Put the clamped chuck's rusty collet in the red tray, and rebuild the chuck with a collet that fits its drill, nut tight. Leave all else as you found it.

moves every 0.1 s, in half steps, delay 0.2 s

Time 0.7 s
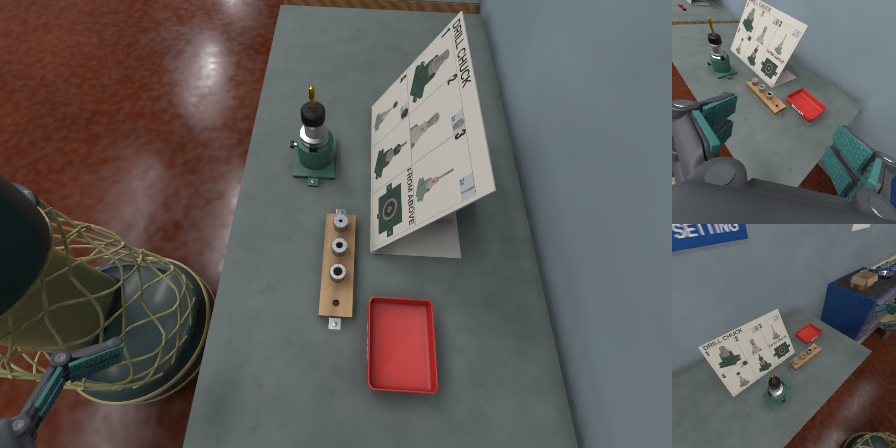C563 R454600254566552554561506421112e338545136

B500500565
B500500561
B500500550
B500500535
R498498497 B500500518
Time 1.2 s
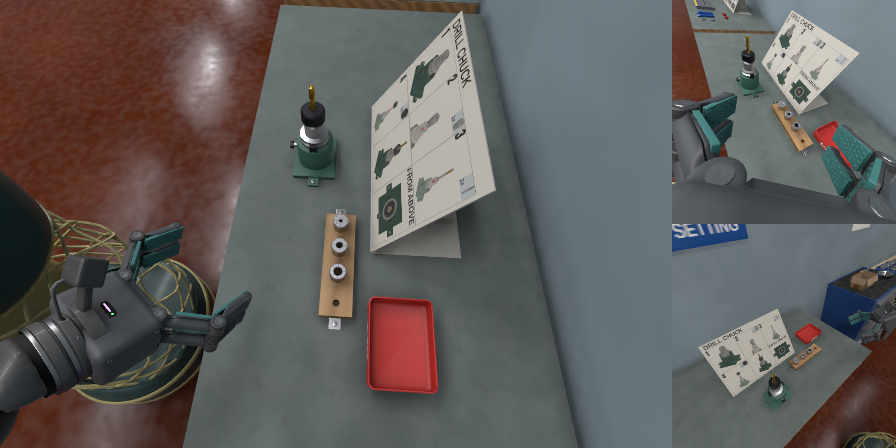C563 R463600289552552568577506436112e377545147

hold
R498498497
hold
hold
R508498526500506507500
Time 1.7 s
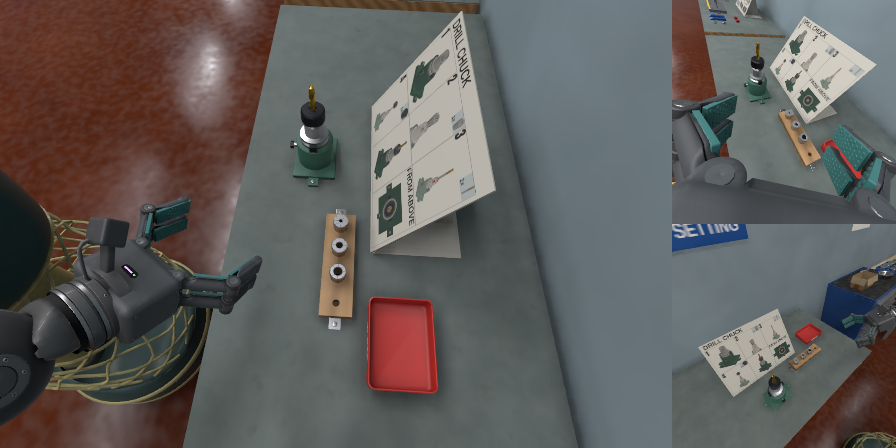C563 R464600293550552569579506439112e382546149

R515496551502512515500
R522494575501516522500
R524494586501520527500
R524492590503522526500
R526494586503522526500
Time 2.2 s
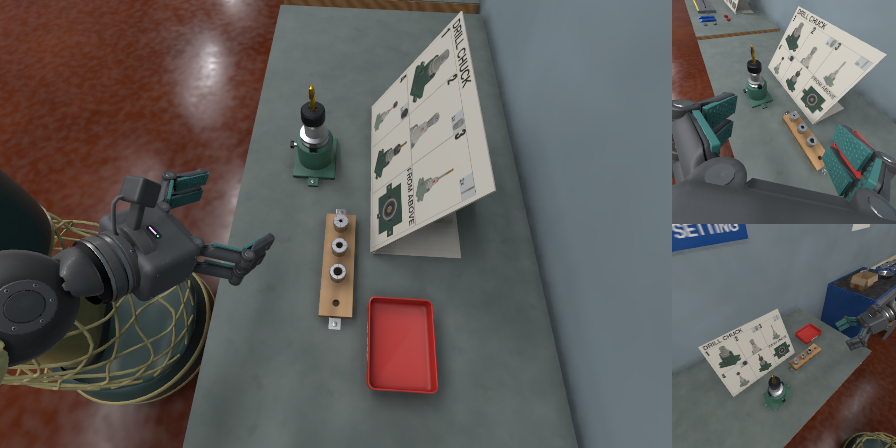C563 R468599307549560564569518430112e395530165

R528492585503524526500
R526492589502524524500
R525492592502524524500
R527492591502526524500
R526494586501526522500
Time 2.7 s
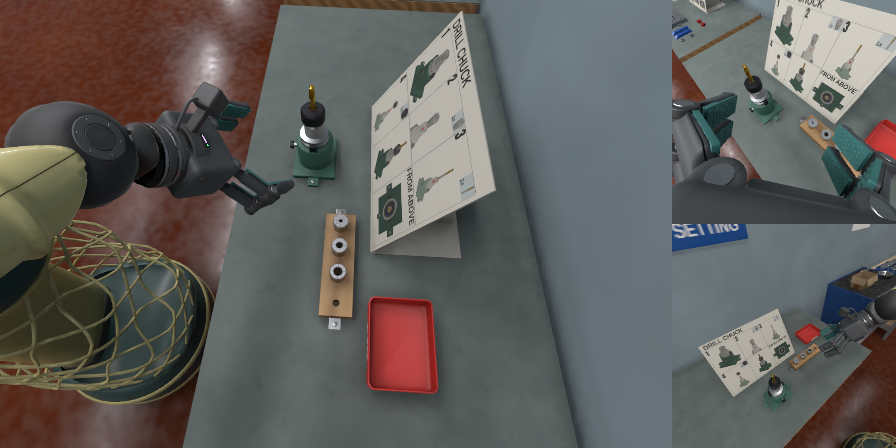C563 R476597331546570554545534418112e412514194

R525492587500526521500
R525492587500528521500
R526494586500530521500
R526492586500530521500
R525494585501528518500
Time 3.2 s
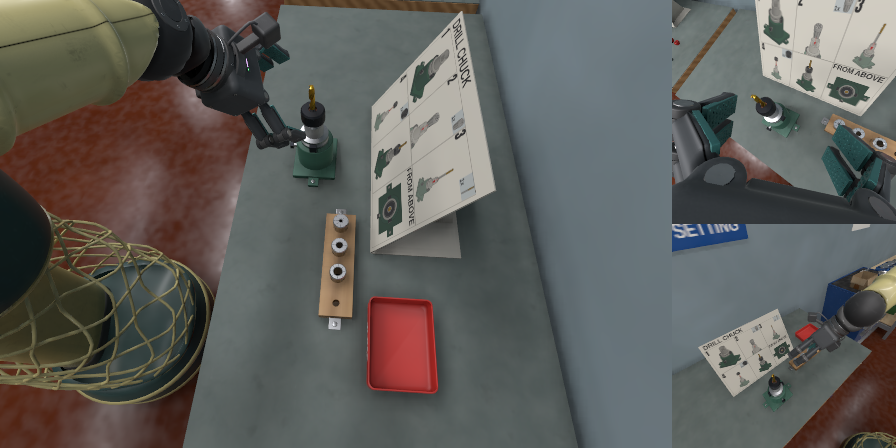C563 R484595357542581541510541409112e422506225

R525492585500528516500
R523494581499528514500
R519494570500524512500
R515496551500518509500
R508498526500510504500
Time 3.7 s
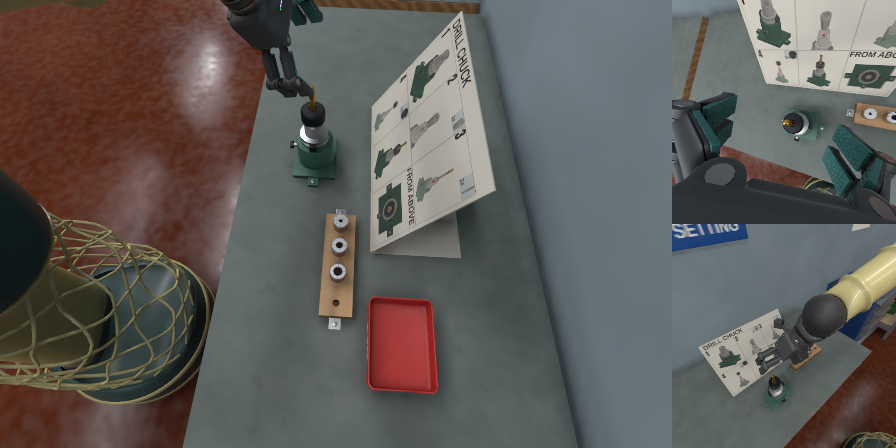C563 R490593378539587530482539410112e428506252

hold
hold
hold
R499518498494500506478
R501538497488500516500
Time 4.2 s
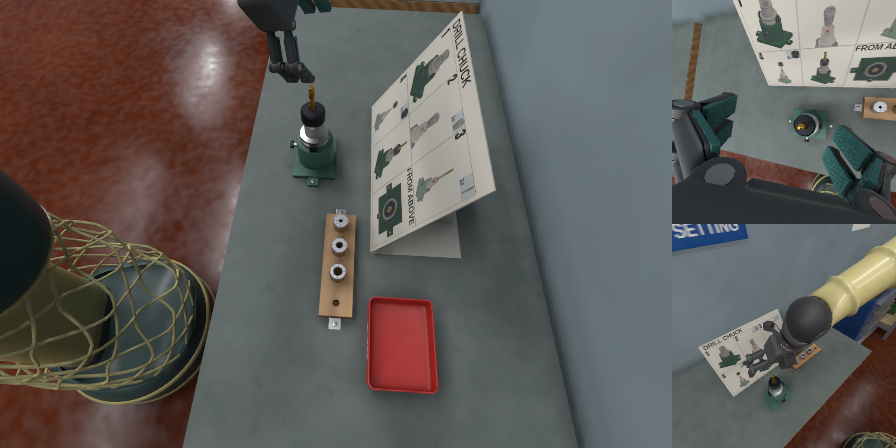C563 R491593379539588529479539411112e428506257

R501556497483500523500
R501566495481500527472
R499570494479500528500
R497572495477500529500
R498576497477500529500
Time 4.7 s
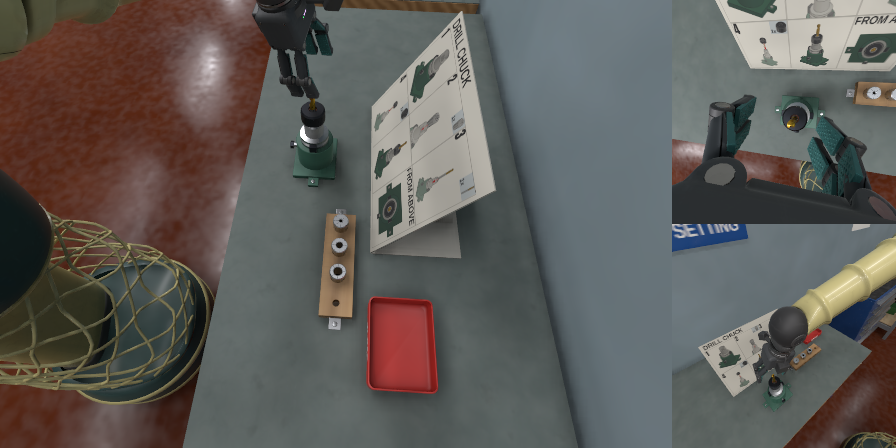C563 R491608378519597515473520406068e437517264

R498578501480500525500
R498570501487500517500
R498556501
R498530501498500501500
hold
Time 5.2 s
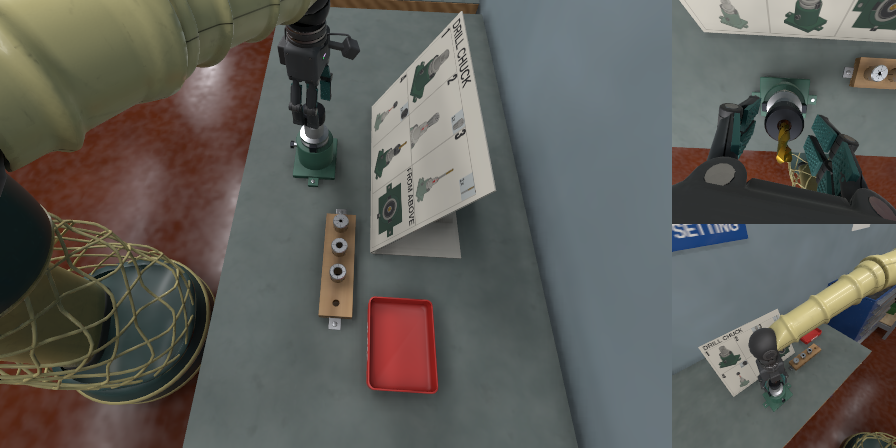C563 R491627378500600500471500404069e445531274

hold
hold
R501500497
R501500497500502500460
R500500500500502500460
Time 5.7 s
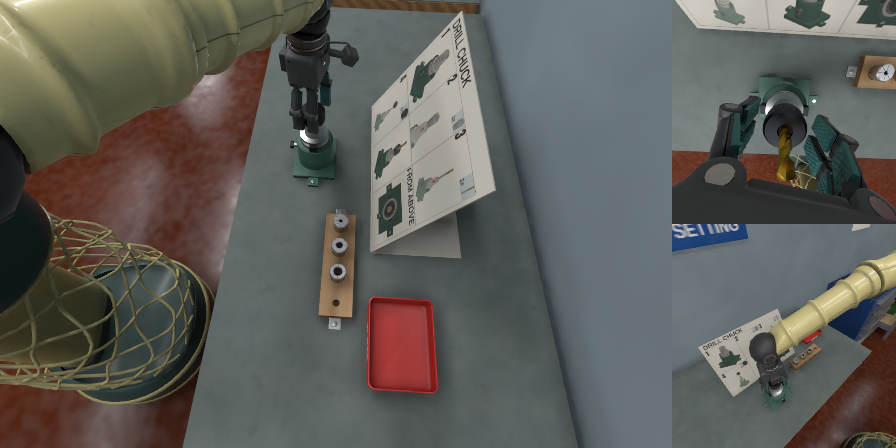C563 R490629378500600500471500404069e446531274

R500500500500500500460
R500500500500500500460
R500500500500492500490
R500500500500456500490
R500500500500418500490
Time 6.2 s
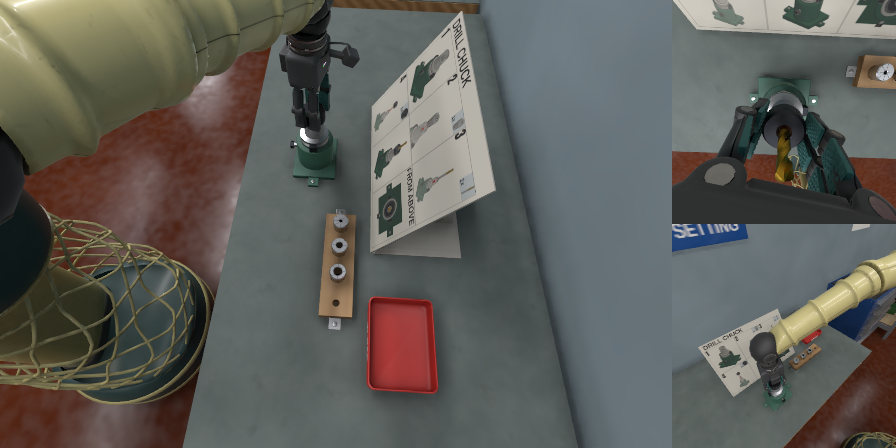C563 R491628378500600500472500404048e446532274

R500500500498400501500
R500498500498394501500
R500498500498394501500
R500498500500396500500
R500498500500396500500
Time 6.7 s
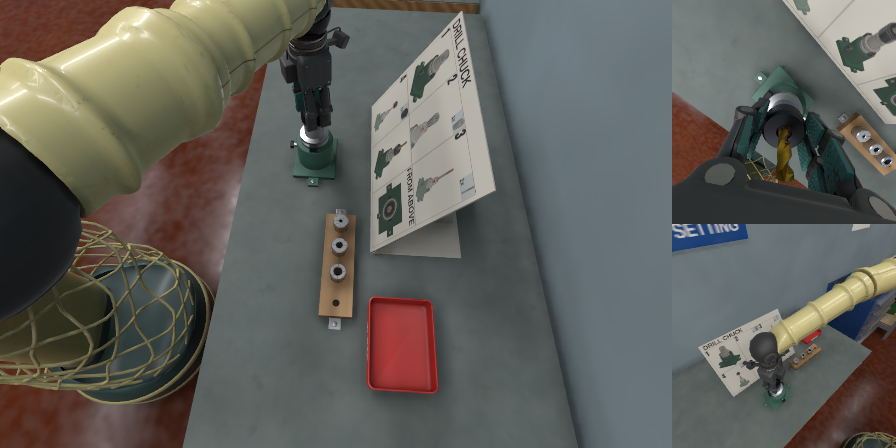C563 R490629378500600500565500424048e451541269

R500498500500396500500
R500498500500394500500
R502498499498396501500
R502498499498396501500
R502498499498396501500
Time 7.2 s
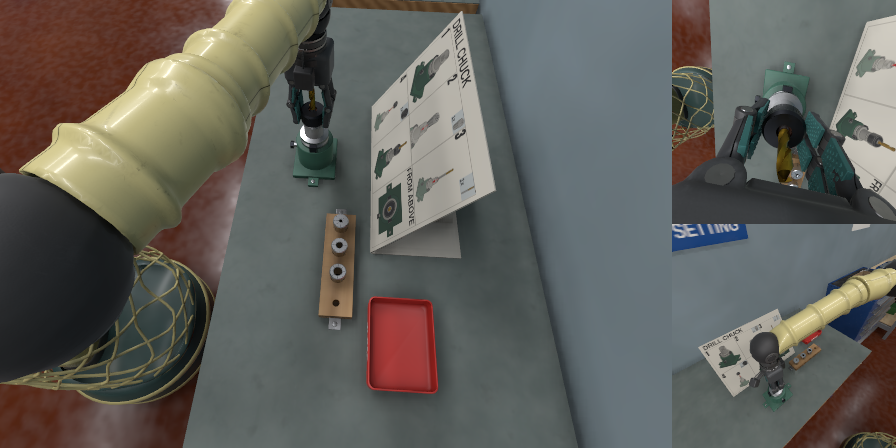C563 R490629378500600500600500502048e454550266

R502498499499396503500
R502498499499396503500
R502496499498396501500
R502496499498396501500
R502494499498396501500
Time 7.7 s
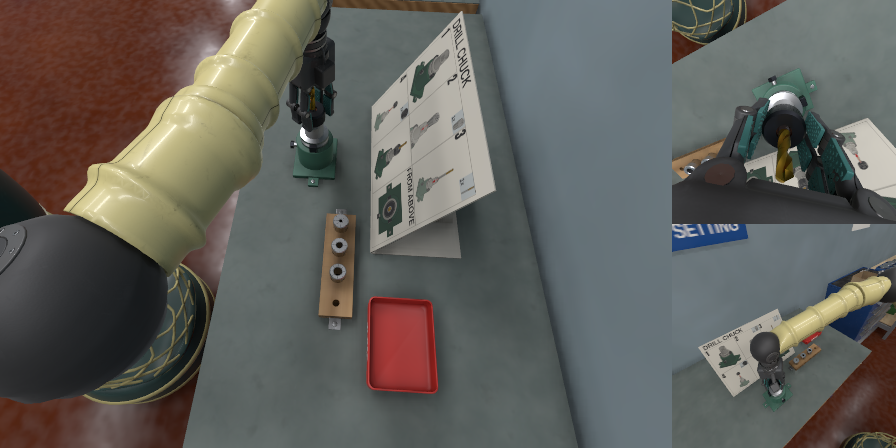C563 R490629378500600501545499589048e457557264

R502494499497396499500
R502492499497396499500
R502492499497396499500
R502490499497396499500
R502490499499402498500
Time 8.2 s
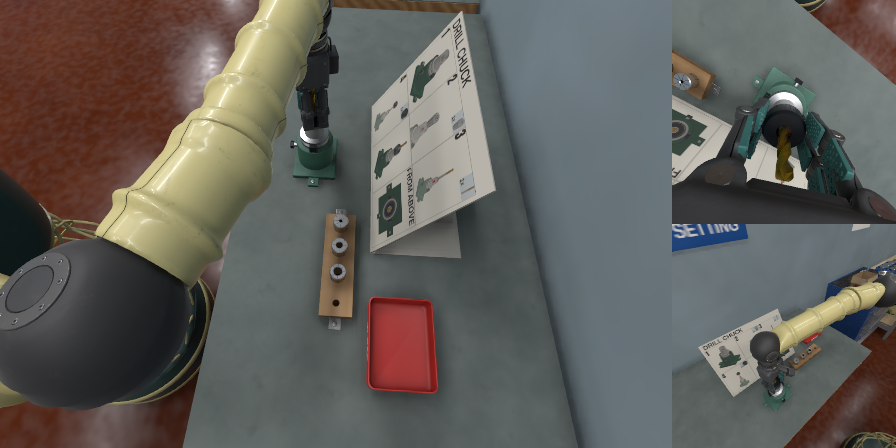C563 R490629378499600501460499591048e459564263

R502490499499440498500
R502490499499480498500
hold
hold
R500498500500500500500
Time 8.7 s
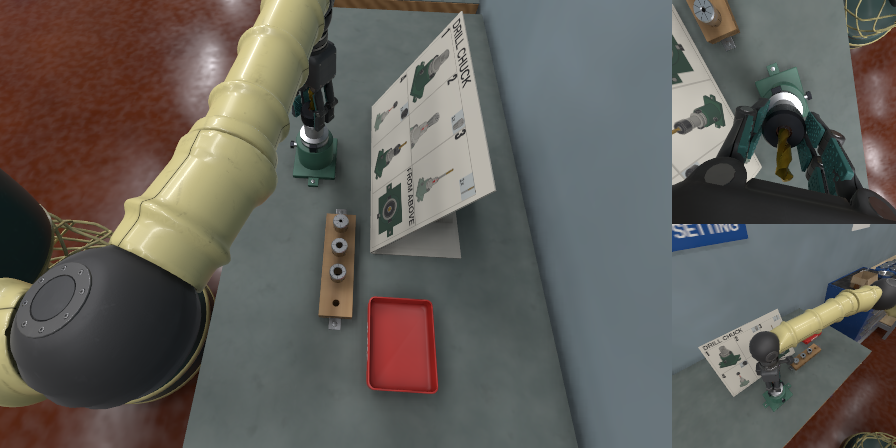C563 R490629378499600500422499563048e459566263

hold
hold
hold
R500500500500500500500
hold
hold
hold
R500500500500502500512
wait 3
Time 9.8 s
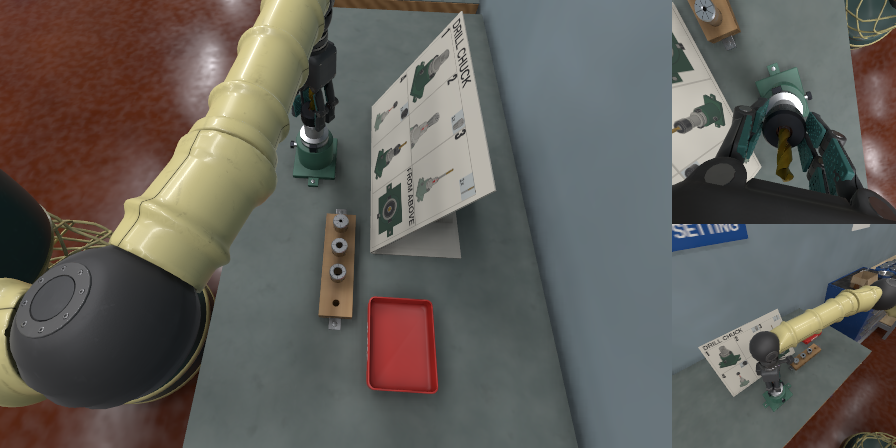C563 R491629377499600500422499563060e459566263

hold
R498498501499524498500
R500494500499562498500
R500492500500586500500
R500494500502596499500
R500498500502604499500
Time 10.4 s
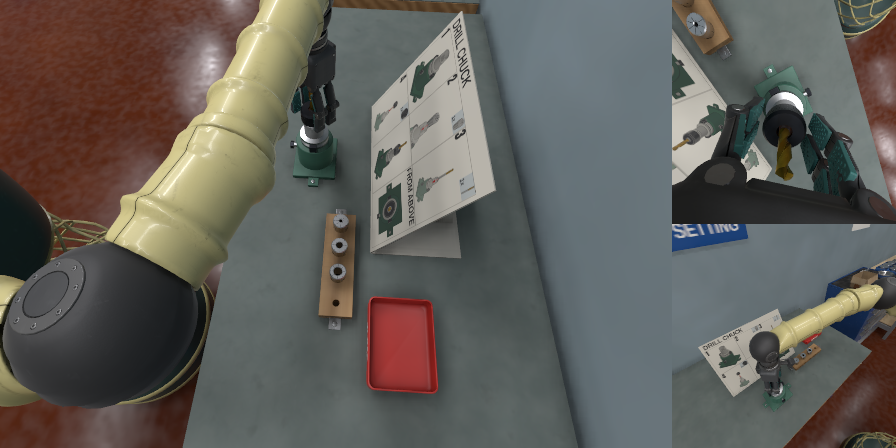C563 R491628378500600500452500588060e459563263

R500500500500604500500
R498500501500604500500
R498500501500606500500
R500500500500606500500
R500498500500604500500
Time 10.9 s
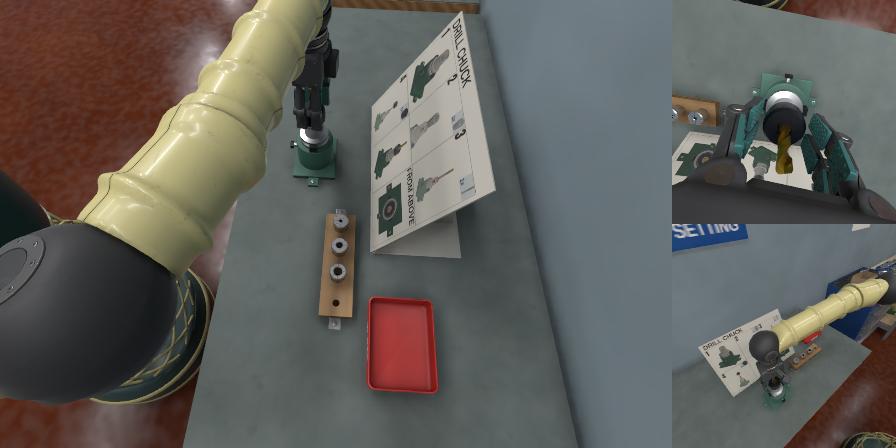C563 R490628378500600500537500593060e457557264

R500500500502604499500
R500500500502606499500
R500500500500604500500
R498500501500604500500
R498500501500604500500
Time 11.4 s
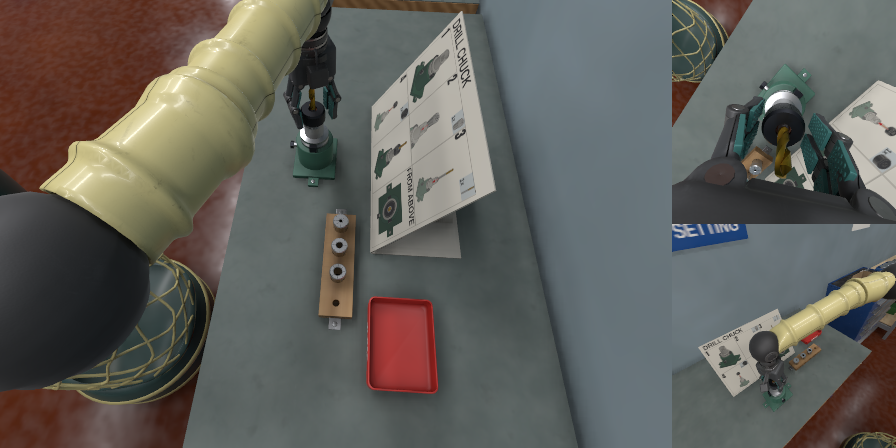C563 R491628377500600500598500519060e454549266

R498500501502604499500
R500500500502604499500
R500500500500604500500
R500500500500606500500
R498500501499606498500
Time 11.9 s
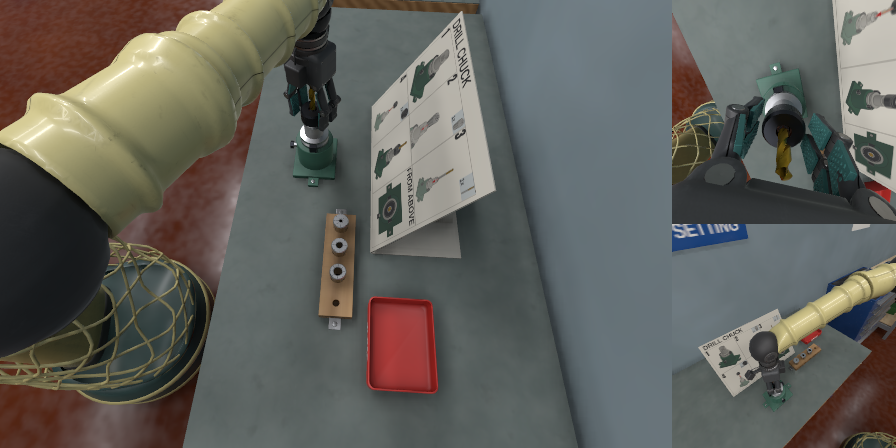C563 R491628378500600500571500429060e451541269

R497500499499606498500
R500500500502610499500
R500500500502610499500
R499500498500608500500
R498500501500608500500
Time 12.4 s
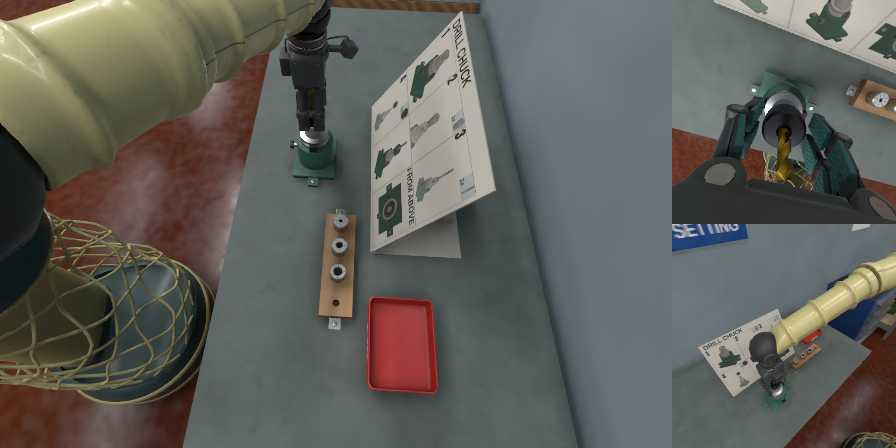C563 R491628378500600500476500403060e445531274

R498500501500610500500
R498500501500610500500
R500500500499590498500
R500500500499546498500
R500500500500512500500
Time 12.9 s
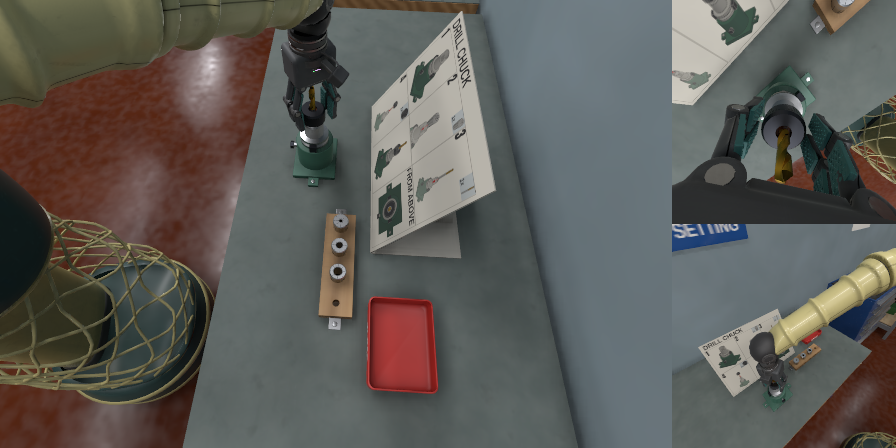C563 R490628378500600500405500469060e438521282

hold
R500500500500500500460
R498498501500498500460
R498498501500498500460
R500500500500500500490
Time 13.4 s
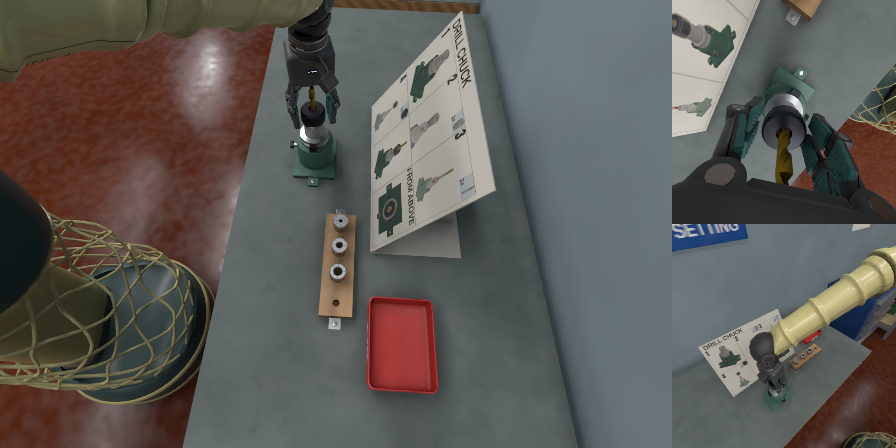C563 R491628378500600500402500481052e437521283

R500500500500480500490e502502496
R500498500500436500490
R500498500500402500500
R500498500501392502500
R500498500501390502500
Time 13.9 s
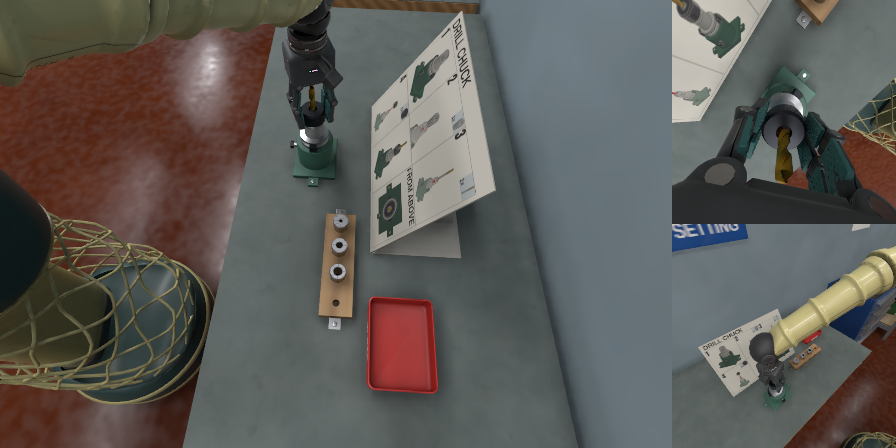C563 R491628378501600500413500451048e441524279

R500498500499390503500
R500496500499390503500
R500496500499392503500
R500496500498392501500
R500496500498390501500
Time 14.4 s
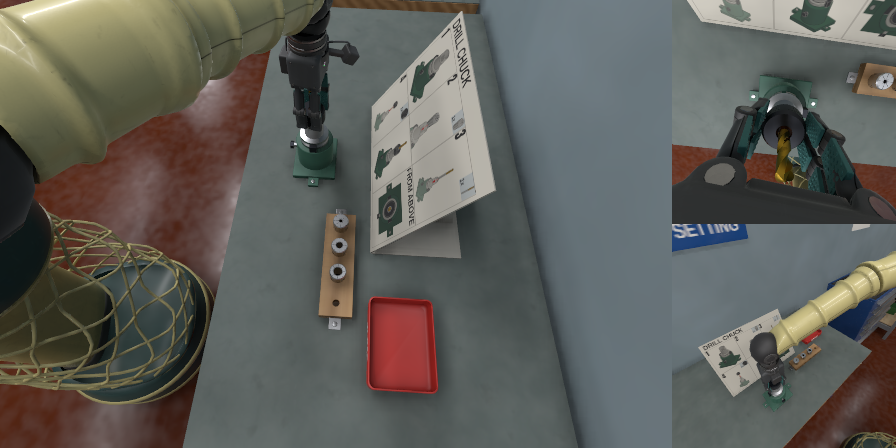C563 R491629378500600500508500400048e448536271

R500496500498392501500
R500496500500392500500
R500496500500394500500
R500496500500394500500
R500496500500396500500
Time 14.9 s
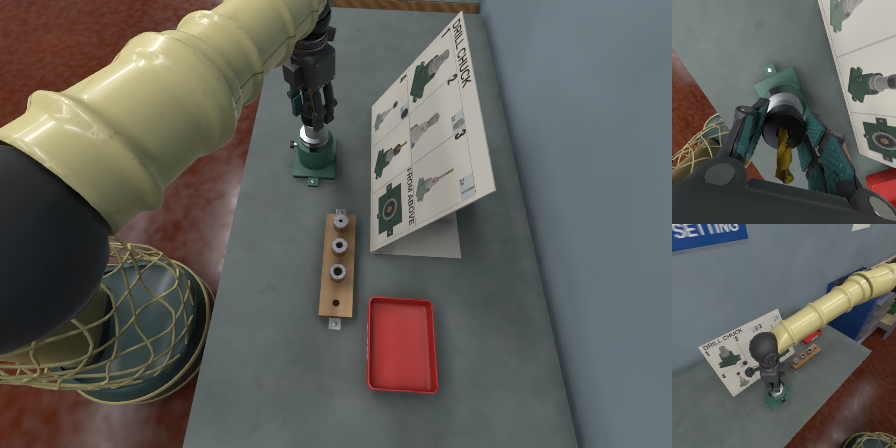C563 R490629378500600500584500446048e453546267

R500496500500398500500
R502496499498396501500
R502496499498394501500
R502494499500394500500
R502494499500394500500
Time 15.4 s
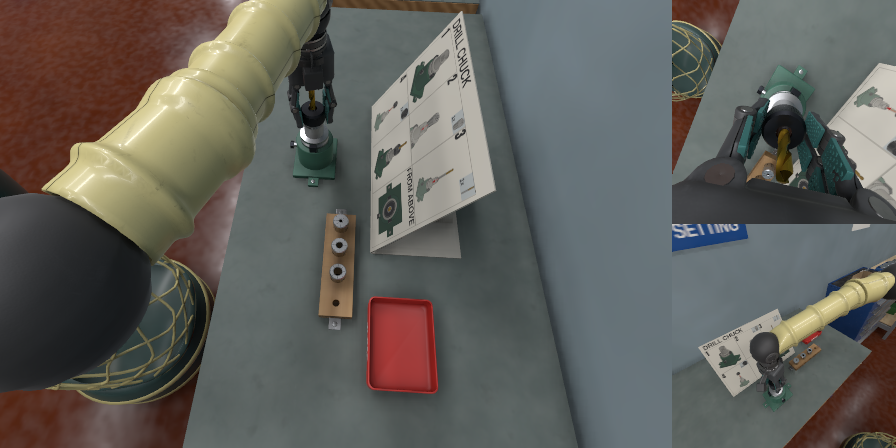C563 R490629378500600500592500540048e456554265

R502494499498398501500
R502492499498396501500
R502492499498394501500
R502490499500394500500
R502490499500396500500
